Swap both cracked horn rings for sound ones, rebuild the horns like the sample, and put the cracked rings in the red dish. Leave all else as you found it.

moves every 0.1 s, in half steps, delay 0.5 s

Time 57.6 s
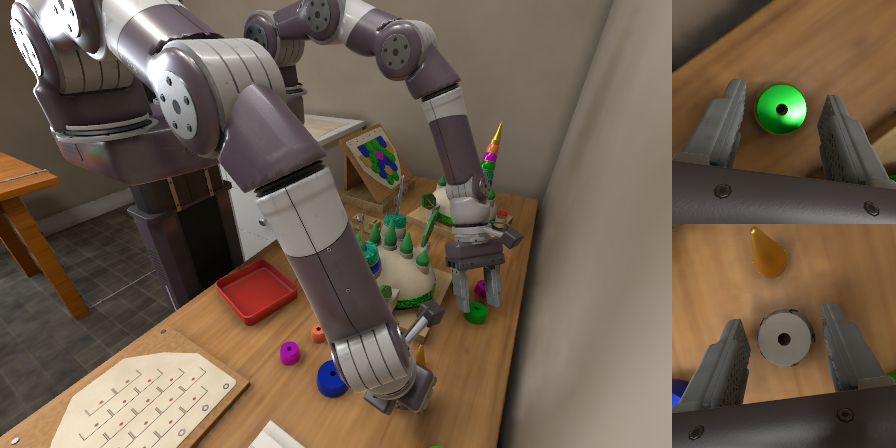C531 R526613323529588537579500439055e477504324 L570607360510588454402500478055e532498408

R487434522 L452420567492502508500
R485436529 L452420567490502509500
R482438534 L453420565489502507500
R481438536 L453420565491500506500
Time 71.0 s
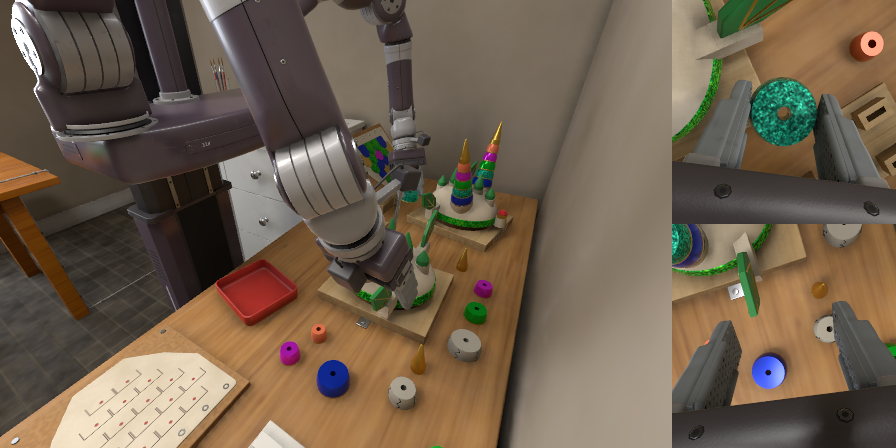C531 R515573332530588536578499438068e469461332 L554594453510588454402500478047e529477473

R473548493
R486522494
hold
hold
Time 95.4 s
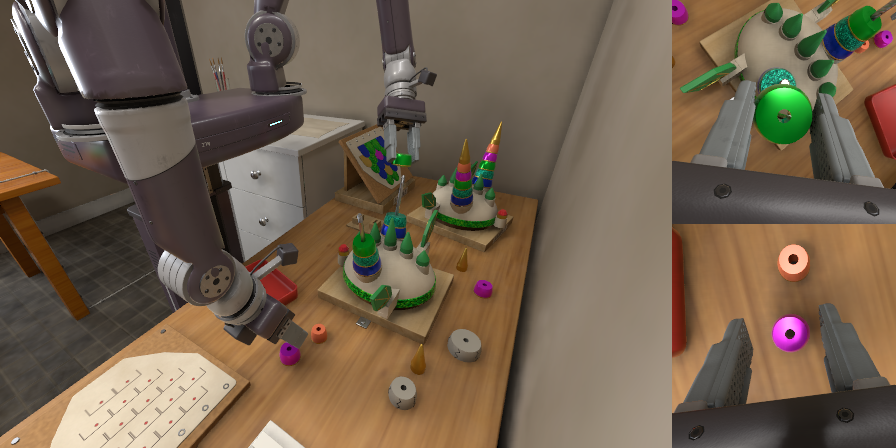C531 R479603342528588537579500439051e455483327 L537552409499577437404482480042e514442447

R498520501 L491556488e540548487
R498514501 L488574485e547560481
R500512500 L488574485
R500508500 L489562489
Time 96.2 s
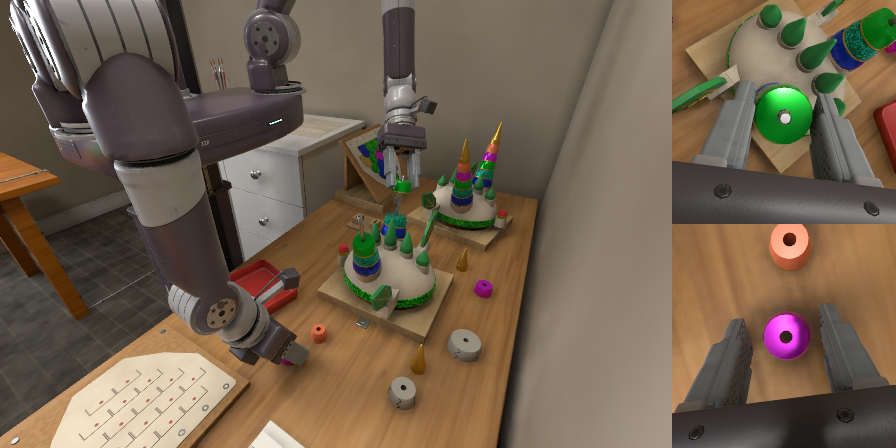C531 R479614341529588537579500439051e456494326 L536566401498577436404482481042e523454441

hold
hold
hold
R498498501500500500460 L498498501500500500513
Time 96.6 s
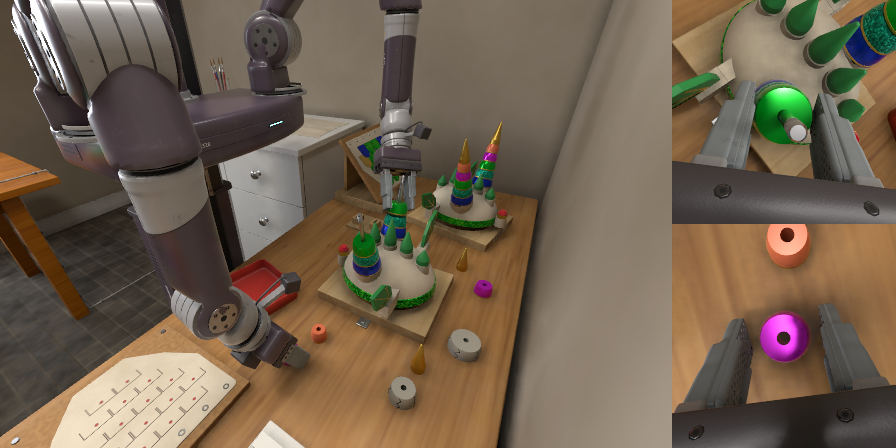C531 R479616341529588537579500439051e456496326 L535576399499577436404482480042e526463438

R498500501500500500460
R498500501500500500464
hold
hold
hold
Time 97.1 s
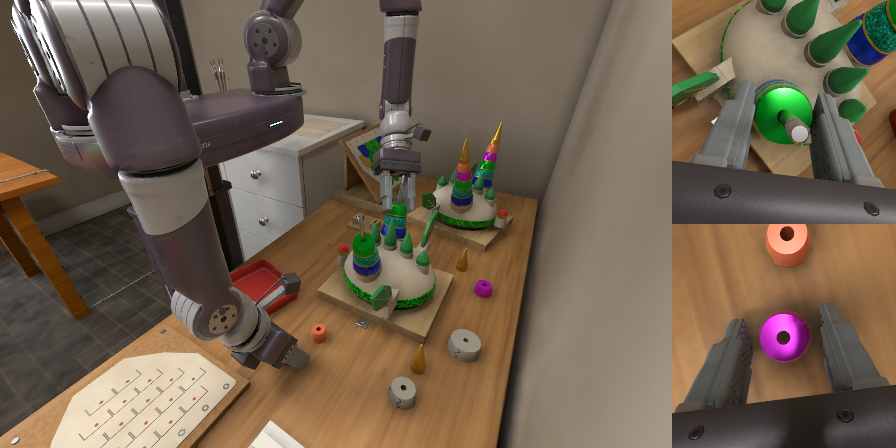C531 R479616341529588537579500439051e456496325 L534576399499577436404482480042e526463438

R499490502 L499482504
R499480502 L503462510
R501460502 L509434516
R503444503 L512410520
R509430510504500499500 L515396523
R516424514505498496500 L520402519500500500496
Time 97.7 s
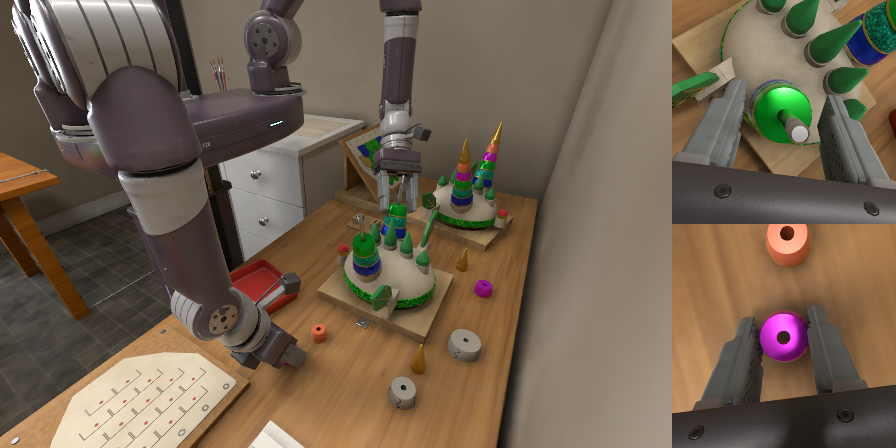C531 R479616341529588537579500439035e456496325 L534576399499577436404482480055e526463438

R526422520507498496500 L541452497503500497500
R533426524509500495500 L563508472509502495500
R538428525511500495500 L571552456511502495500
R540428524511498495500 L570570452511500493500
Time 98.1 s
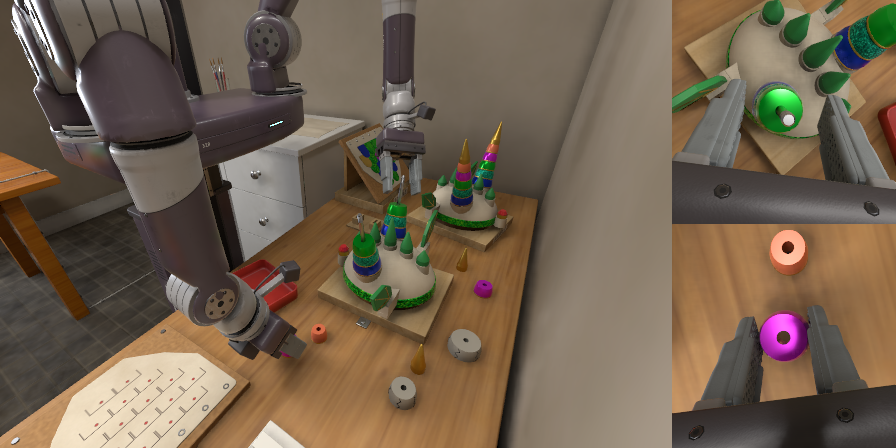C531 R479609341529588537579500439035e455489326 L536564402499577436404483480055e522452441

R538426527511498495500 L566578453512498491500
R536426527511500495500 L565578455512498491500
R536426527511500493500 L565576455512500491500
R536426527512498492500 L566578453510500491500
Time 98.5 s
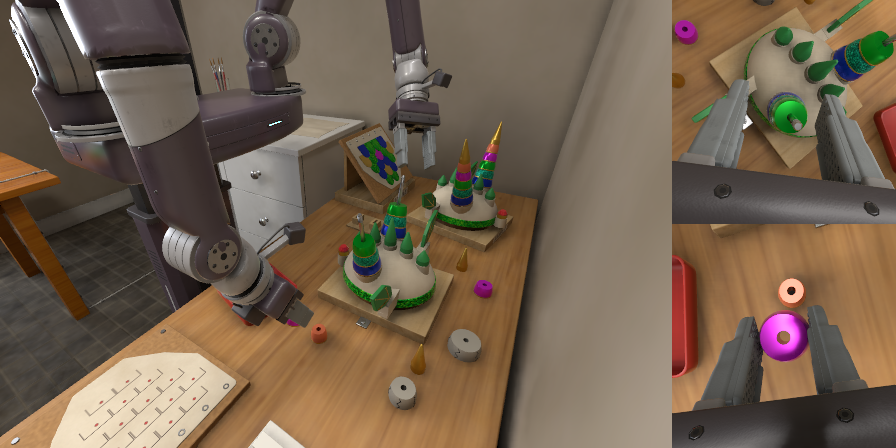C531 R484593345531586540579500439035e457475330 L544553402501579439403485480051e519444441

R536426527513498494500 L566580453510498491500
R536426525511500495500 L565582455510498491500
R533432524509500495500 L558582461509500494500
R529442521509498495500 L549582468505500495500
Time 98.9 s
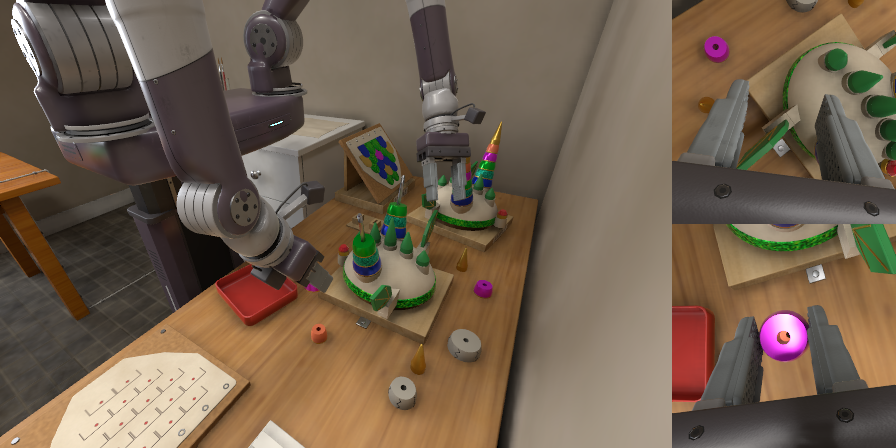C531 R492579350534582546579501439035e458464335 L559569391504584445403491479051e528458431

R521458515507498496500 L535566478
R511472509 L523544485
R504486505 L511520493
R499494502502500499500 L501506498
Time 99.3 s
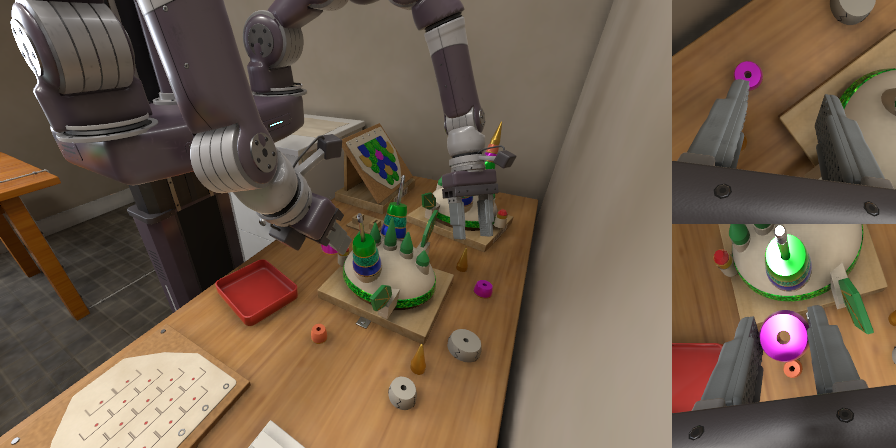C531 R500564355537577551579503439035e457454339 L572586382508587452402497479051e536475422

R498498501
hold
hold
hold
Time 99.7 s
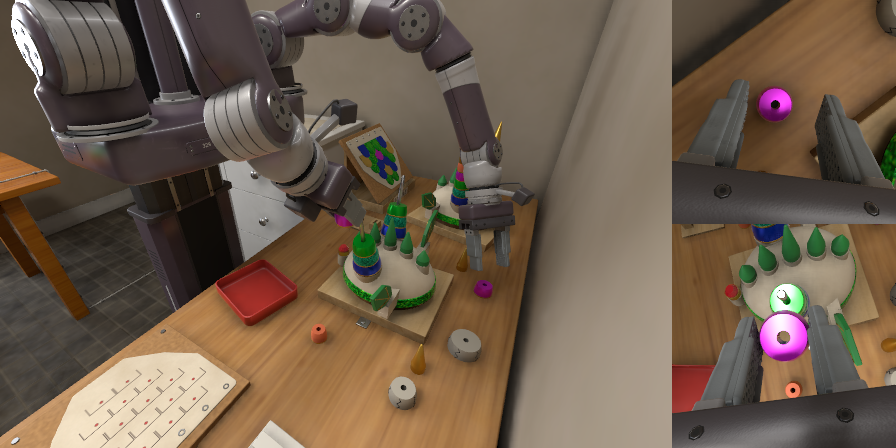C531 R505555358539574555579503439035e456449342 L580599377509588454402499479051e539491419

R507498511 L498502501
R515496523 L498506501
R521498530 L498514501
R520500528 L499522502
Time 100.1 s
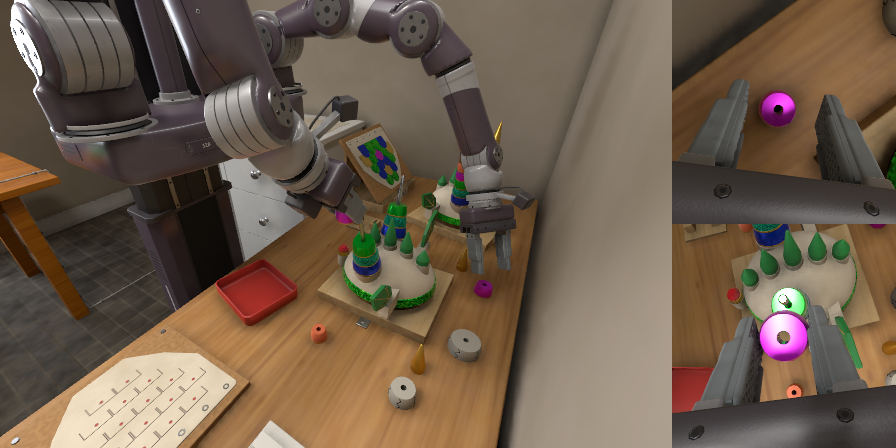C531 R505554358539574555579504439035e457449342 L581600376510588454402500479051e539492419

R512508522 L499530502
R505514511 L498534501
R502520506 L498532501
R500526506 L498528501
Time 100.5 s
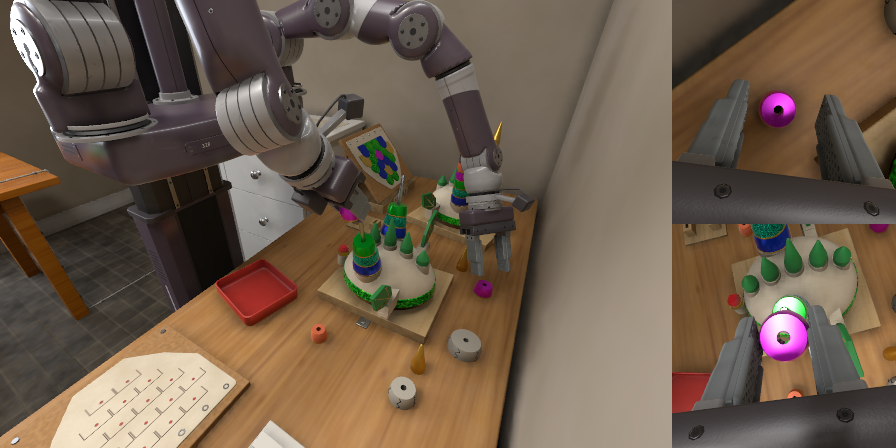C531 R508554361538574555579504439035e457449344 L581602376510588454402500479051e539493419

R503542510 L498520501
R506556513 L498514501
R506556513 L498510501
R505544509 L498508501
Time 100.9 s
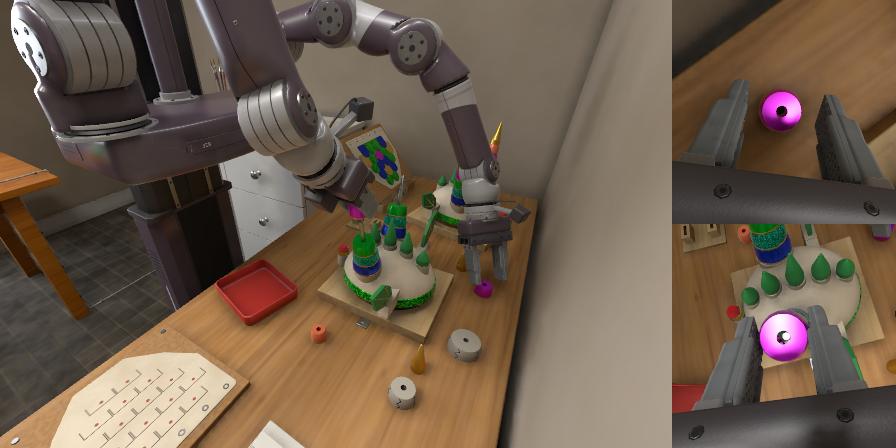C531 R511556364539574555580504439035e460451346 L581608376510588454402500479051e539499419

R502530506 L496506501
R501516504 L498504501
R499506502
R498502501
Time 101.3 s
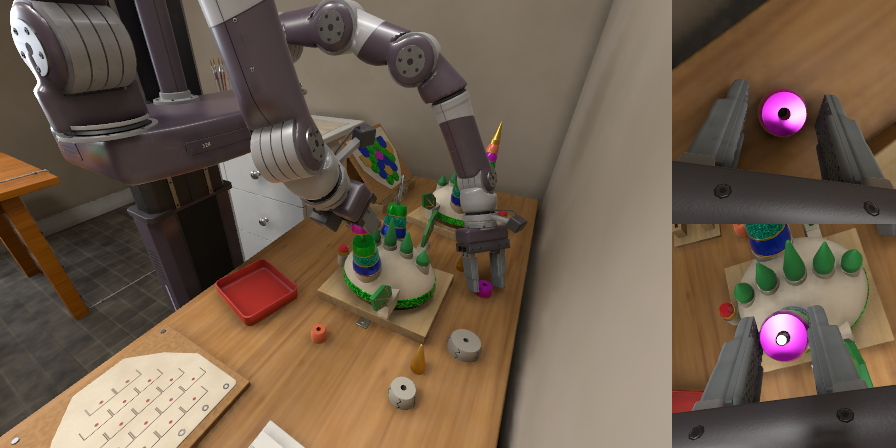C531 R512566367538574555580504440035e464458345 L581613376510588454402500479051e539504419

hold
hold
R498498499500502500514 L498496501502500499460
L498498501502500499460
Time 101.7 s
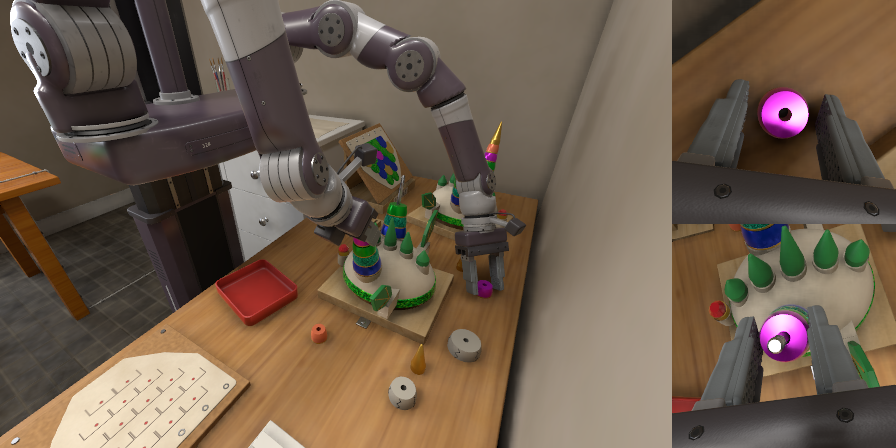C531 R512572368539574555580504440035e467464345 L581615377510588454402500479051e539506419

L498498499500500500460
L496498499500500500490
L496498501500500500490
L498498501500500500490
L498498501
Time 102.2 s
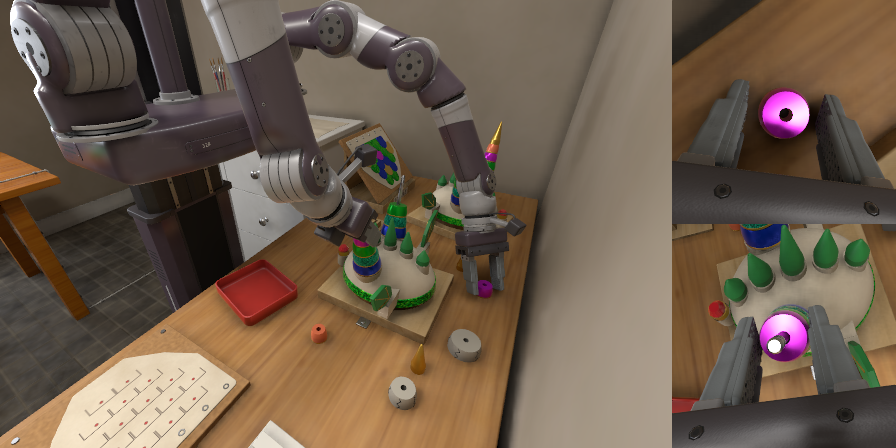C531 R512572368539574555579504439049e467464345 L581614377510588454402500479049e539506419

hold
hold
hold
hold
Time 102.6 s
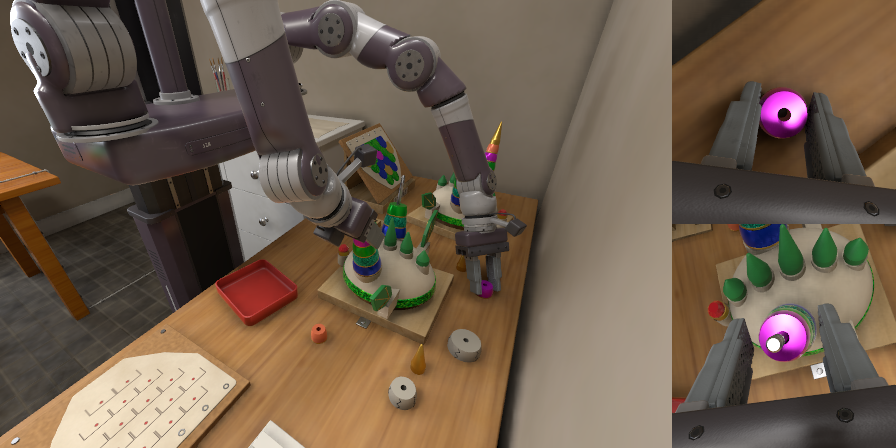C531 R512572368539574555579504439049e467464345 L581614376510588454402500479035e539506419

R495492497 L496480501
R492484494 L494458502
R488468487 L488426508498500501500
R482458478498498501500 L478404516497500503500
R470462467496498501500 L462394529493500504500
R462480461494500502500 L448398539491500506500
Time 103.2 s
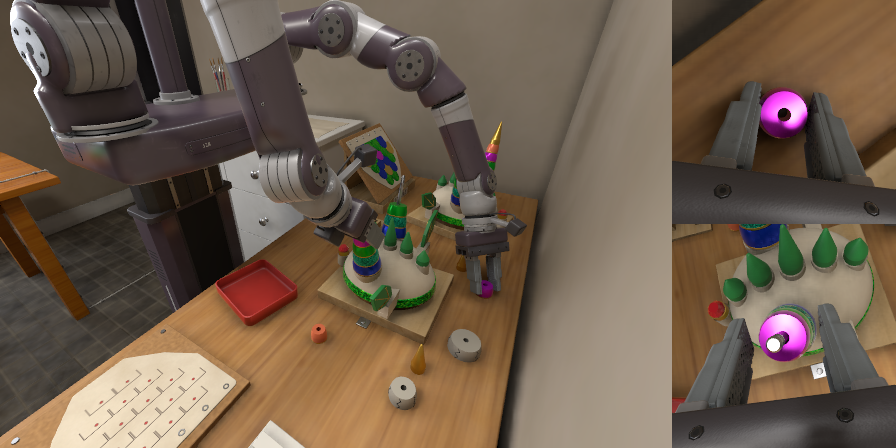C531 R512572368539574555579504439049e467464345 L581614376510588454402500479035e539506419

R462518467491500505500 L442402545489500507500
R467554476489500507500 L442404547490502509500
R471572483489500507500 L442404545490502509500
R473574485489500507496 L442404545490502509500
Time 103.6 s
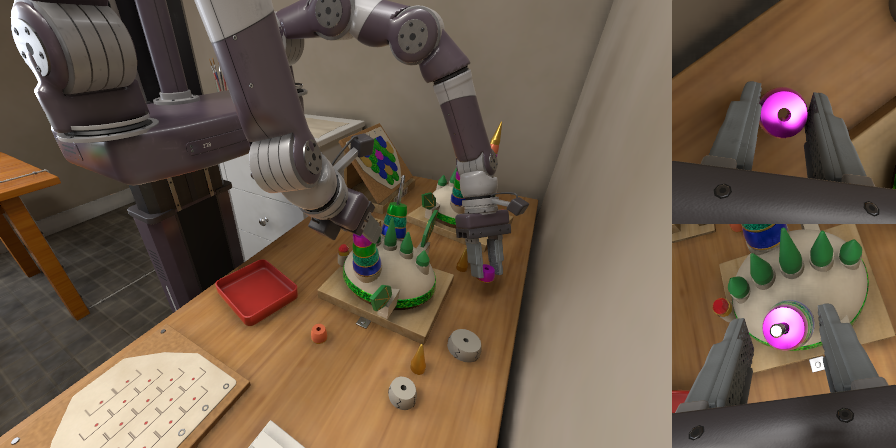C531 R510567365539574555579503439049e464459344 L579601378510588453402500478035e539492420

R471574485487500506500 L438404546488502509500
R469574484487500506500 L438404548488502509500
R471572483489502505500 L436408548490500509500
R473572485489502505500 L433416549489502507500
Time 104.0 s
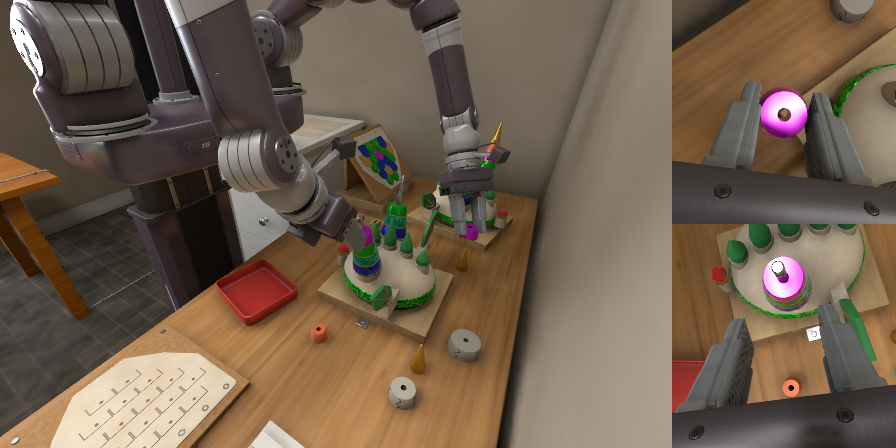C531 R503569358537578551579502439049e461459341 L569581387507585447403495478035e534470428

R474566486489500505500 L424448554491502506500
R476554488489500505500 L418482556493502506500
R483538490 L431506544
R490524494494502502500 L452514528
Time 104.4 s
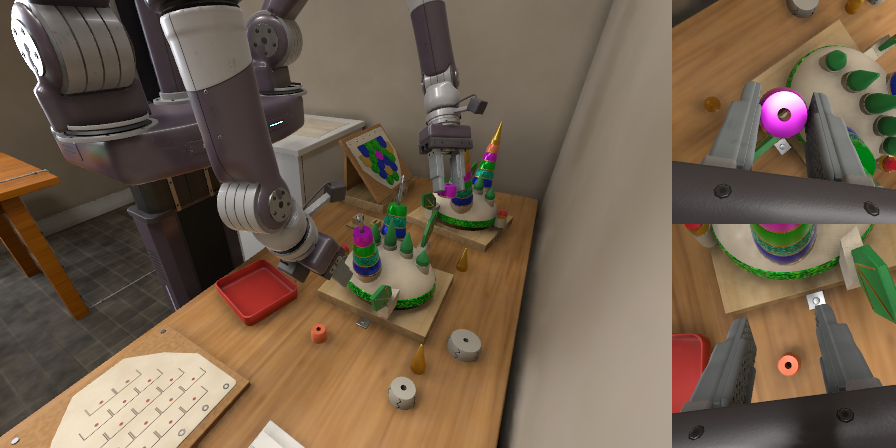C531 R498585355533583545580501440045e463469338 L557561397503581441403488479035e526452437

L475510513
R498502499 L489504505
hold
hold
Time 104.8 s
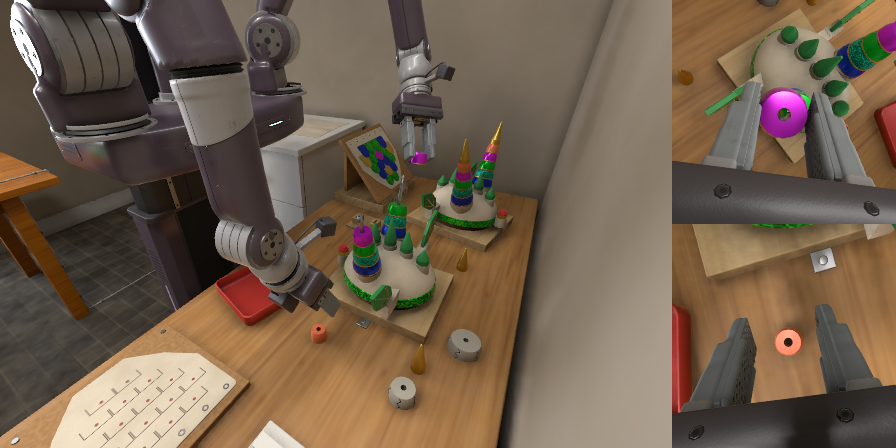C531 R492599352529587539579500439045e464480336 L542550408500577436403483480035e516441447

R498502501 L501498487
R498506501 L503496474
R498514501 L505498465
R498520501 L506502467
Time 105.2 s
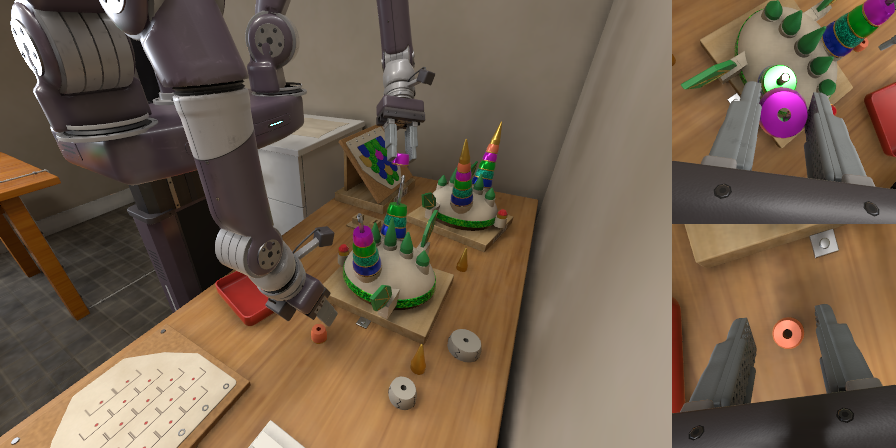C531 R491602351529588537579500439045e464483337 L536552412499577436403482481035e516442449

R496530501 L501510479
R496534501 L497516490
R498532501 L495520495
R498528501 L495524495
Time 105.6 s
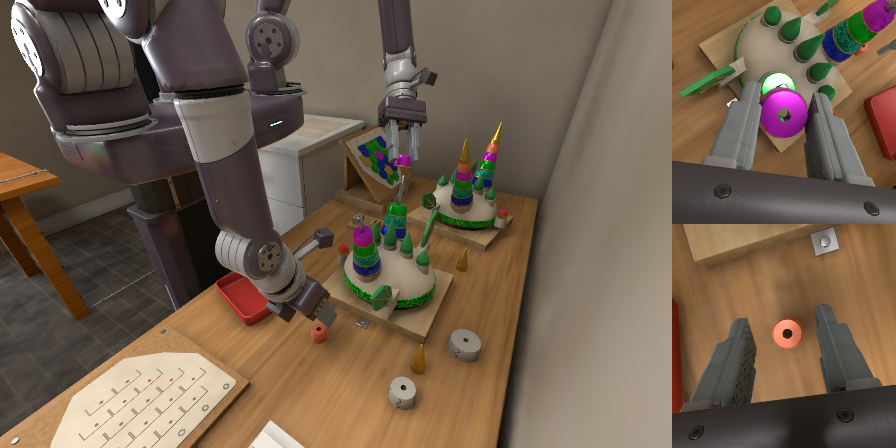C531 R491603351529588537579500439045e464483336 L537552408499577436404482481035e516442447

R498522501500498500500 L492542492
R498514501 L491556488
R500508500 L491556488
R500508500 L492544492
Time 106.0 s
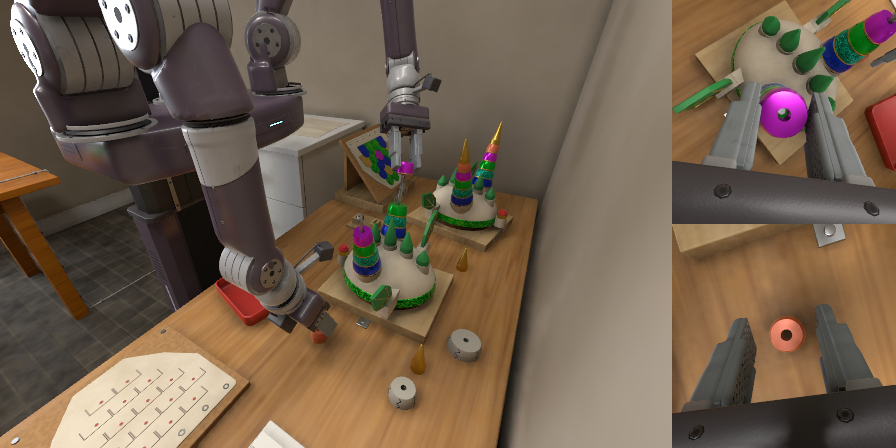C531 R491610351529588537579500439045e464489336 L538555404499577436404482481035e517444444

R498506501 L495528495
R498504501 L495518497
hold
hold
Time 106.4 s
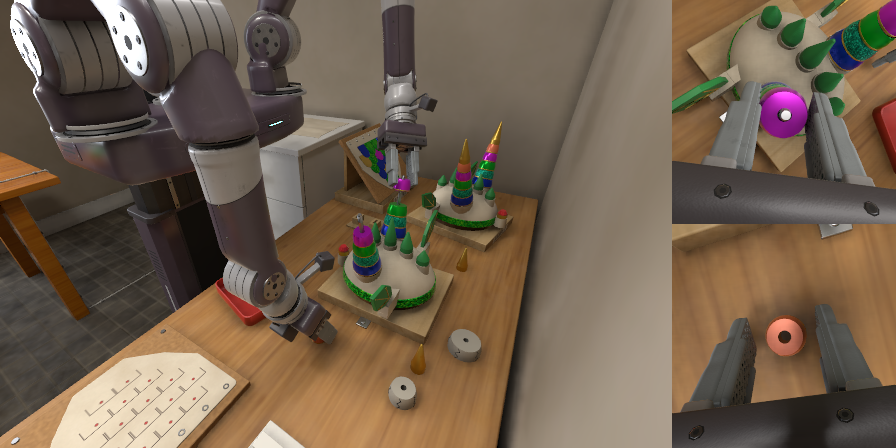C531 R491614351528588537580500439045e465494336 L536564402498577436404482481035e521451442

hold
R496498501500500500460 L499498502500500500514
R498498501500500500460
R498498501500500500460
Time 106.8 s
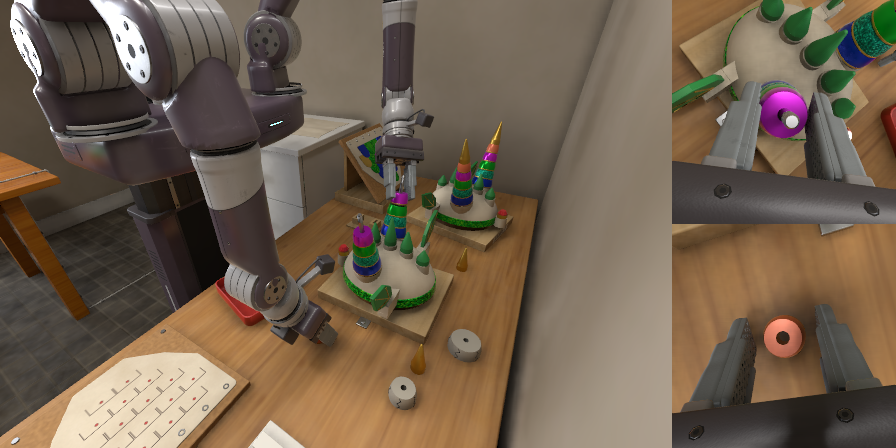C531 R491616351528588537580500439045e465496335 L535570400499577436404482481035e524458440

R499500502500500500490
R498500501500500500490
R498498501499500498490
hold
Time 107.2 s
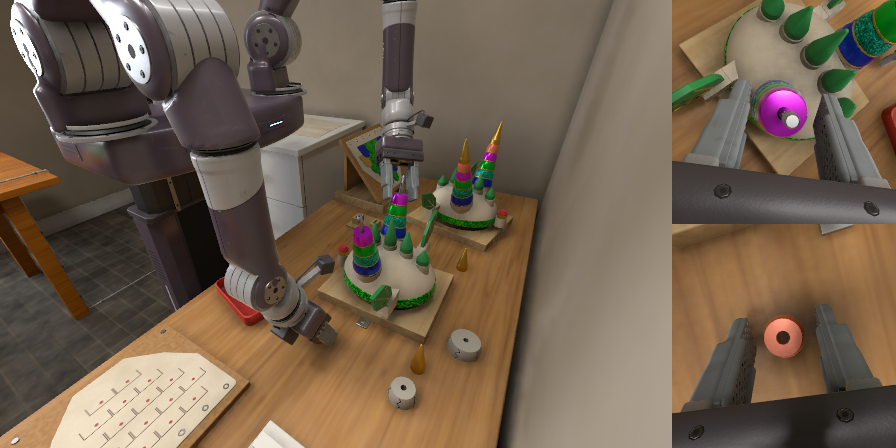C531 R491616351528588537580500439032e465496336 L535570401499577436404482481049e524458440

hold
hold
hold
hold
R498484501 L500486506
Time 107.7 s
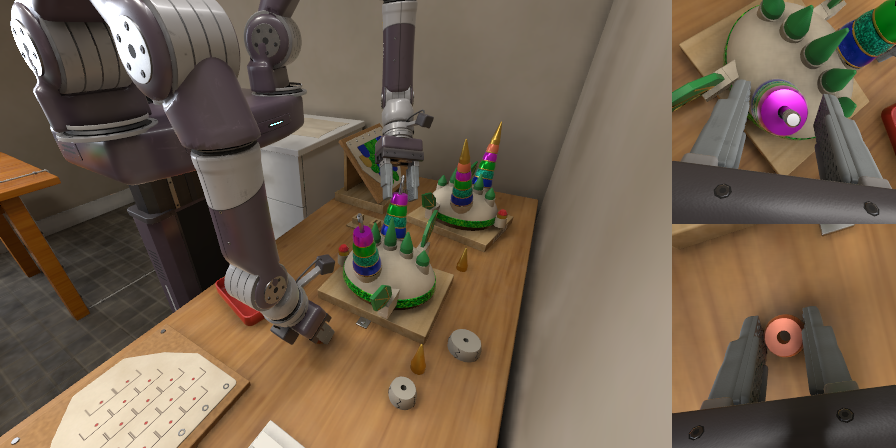C531 R491616352528588537580500439029e465496336 L535570401499577436404482481049e524458440

R498466501 L500472515
R503436503502500499500 L500452531502498499500
R506412507506500498500 L501448548504496499500
R513396511510500497500 L503490557508488498500
R523392515511500495500 L501546558514482496500
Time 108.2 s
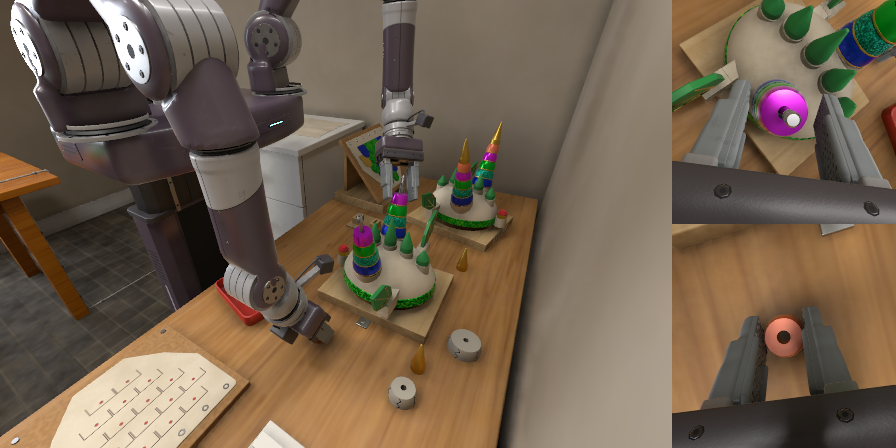C531 R491615352529588537580499439029e465496336 L535570401499577436404482481049e524458440

R529394517513498494500 L502582551517478495500
R531394516515498494500 L500594546517478495496
R529392517517500493500 L499596544517478493500e513576511
R528390517516500491500 L498596544517478493500
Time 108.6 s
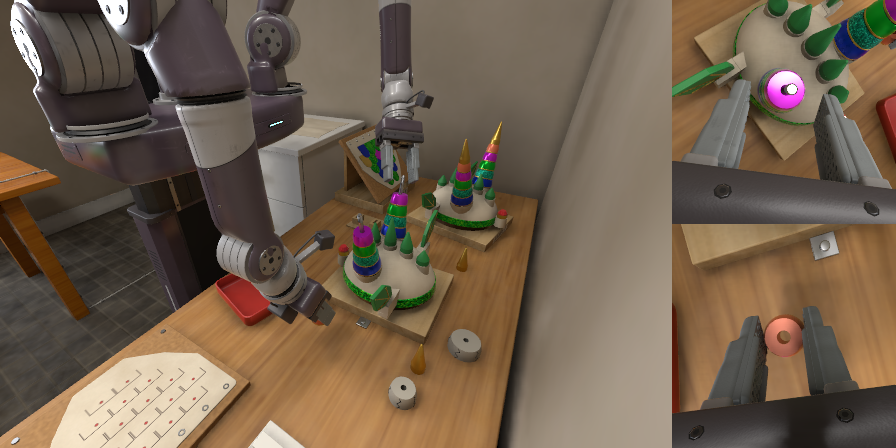C531 R492601352530587538579500439029e464484336 L536562408501578437404484478049e520450445

R528394517516498491500 L498592544517478493500
R527402515514498492500 L496584540515480494500
R520424511511498495500 L498564530511484495500
R512450507508498498500 L497540519509490495500
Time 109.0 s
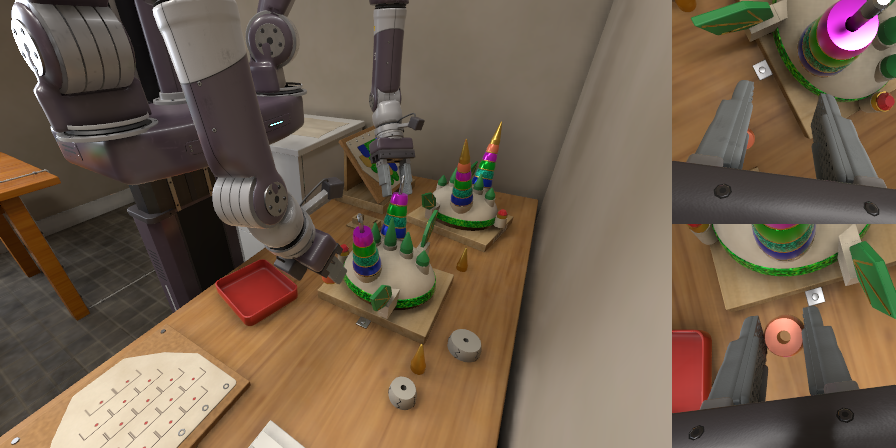C531 R499579355534583545579501439029e462467339 L537578418512584447408489462045e522459449

R505476505 L498518509505494496500
R501490502 L497506503
hold
hold
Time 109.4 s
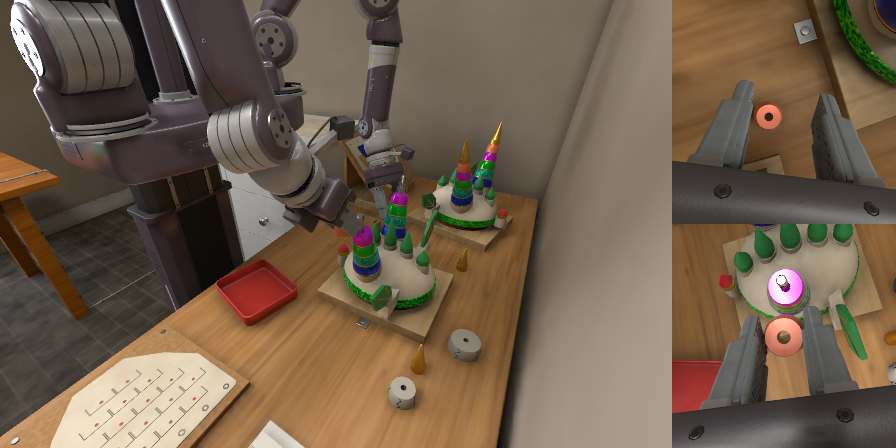C531 R505558358538576553579502439029e458452342 L537597427522588457414497449045e523475452

R507498511 L498502501
R515498523 L498510501
R518500526499502498500 L498520501
R515504523 L498530501
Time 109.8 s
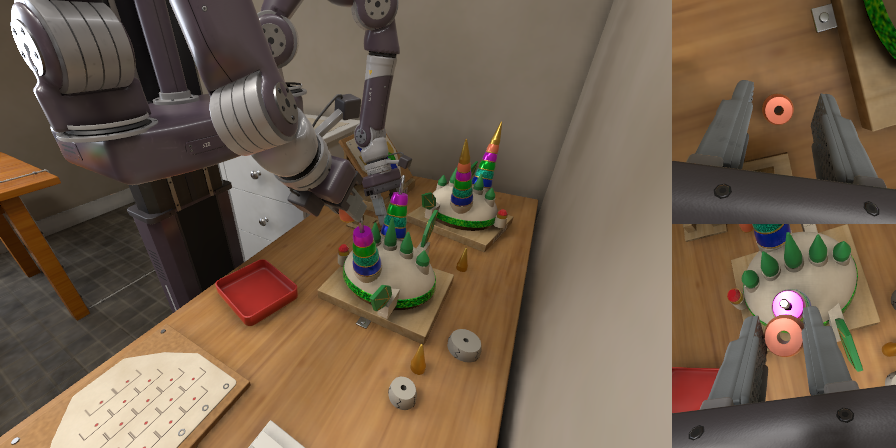C531 R506554359538574555580504440029e457449343 L537601428525588460416500446045e522480452

R509512516 L496536501
R504518507 L496538501
R503524503 L498532501
R502528506 L498524501
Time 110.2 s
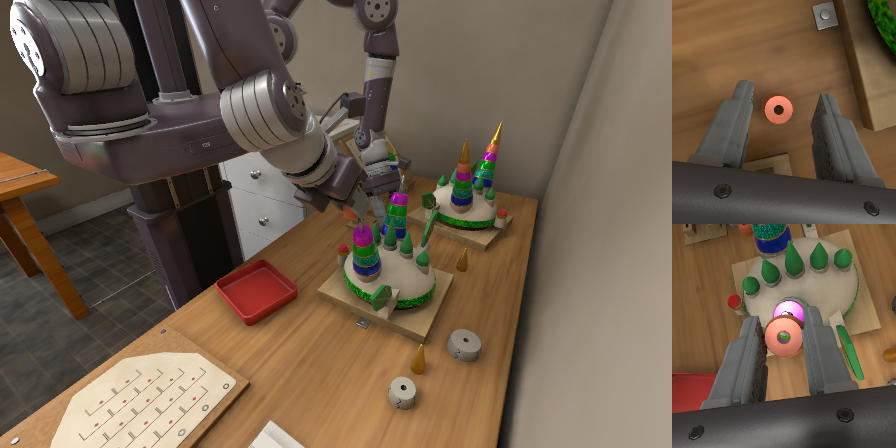C531 R508554362538575555580503440029e458449344 L537602428525588460416500446045e522482452

R502534508 L498516501
R503538510 L498510501
R502532508 L498506501
R501518504 L498506501
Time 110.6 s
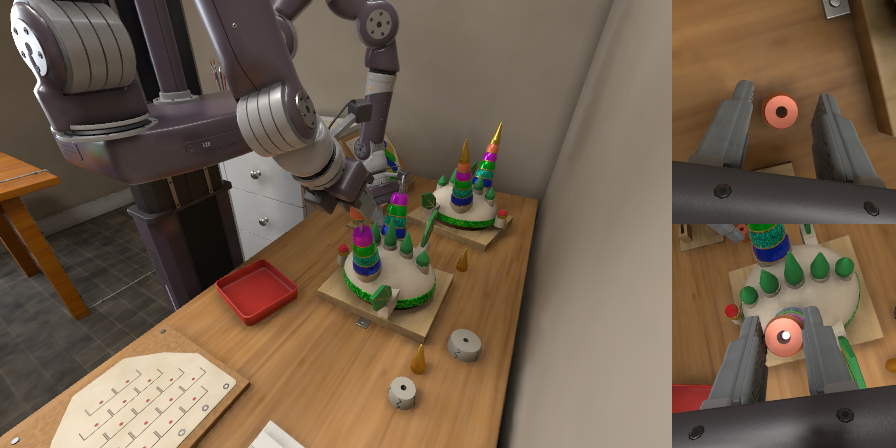C531 R510557364539574554579503439029e460451346 L537610428525588460416500446045e523489452

R498506501
hold
hold
R498502501500500500514 L498498499500500500460
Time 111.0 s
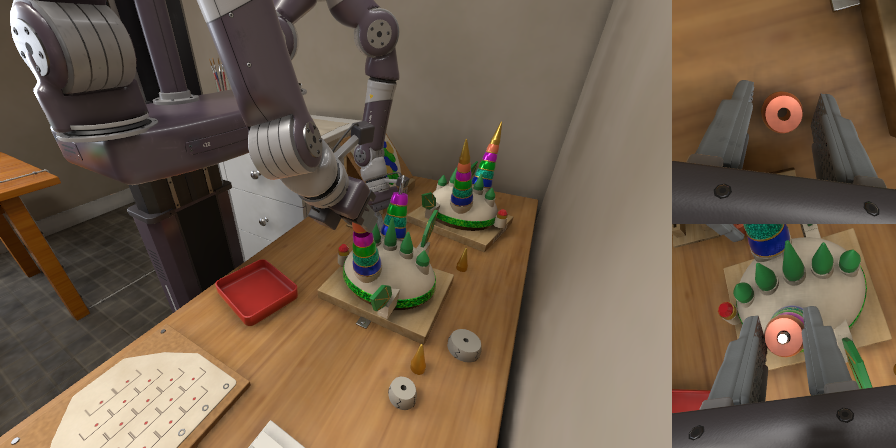C531 R511565366539574555579503439029e464457345 L537614429525588460416500446045e523493452

L498498499500500500460
R498500501 L498498501500500500464
hold
L498498501
hold
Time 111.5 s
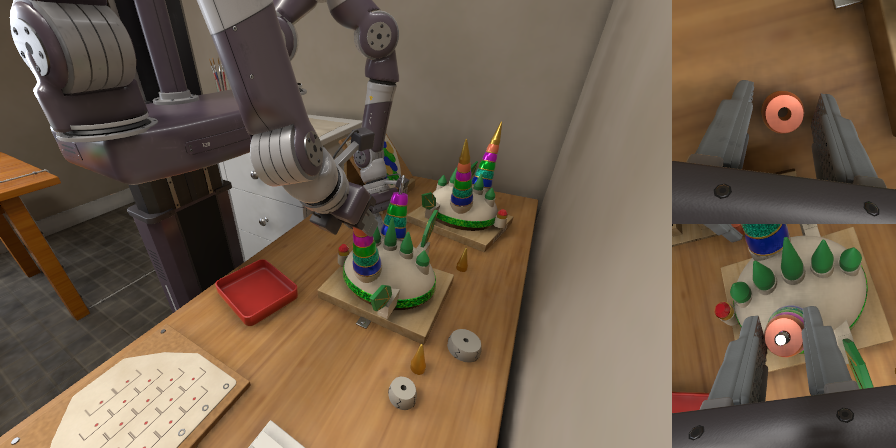C531 R512566367539574555579503439029e465459345 L537614429525588460416500446045e523494452

hold
L498482499
L498464499500502500500
L498434494498504501500
